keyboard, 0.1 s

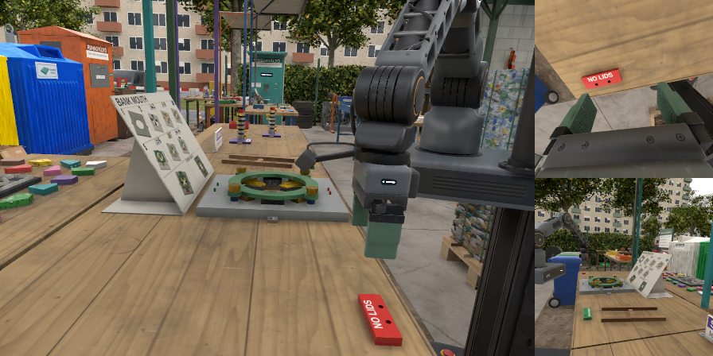R 154 197 456, -1 100 0, 8 0 100, 94. Base. Camera 302, 1 26 97, 100 -3 0

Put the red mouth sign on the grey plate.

> d2 f12 s15 q1
